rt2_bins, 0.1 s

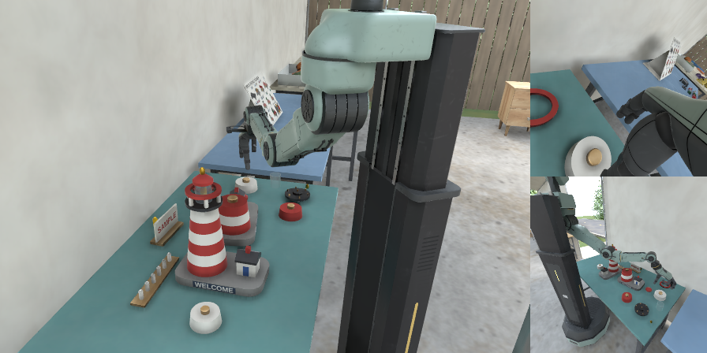R 53 -806 136, 0 0 -100, -14 -99 0, 109, tips 20 -8 149, 31 120 151, 9 120 150, -13 48 80. Base. Camera 475 758 810, -28 -86 -42, -95 30 1

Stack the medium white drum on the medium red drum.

0 128 128 120 128 128 128 15 128 128 128 128 128 128 128 128 128 128 128 128 128 128 128
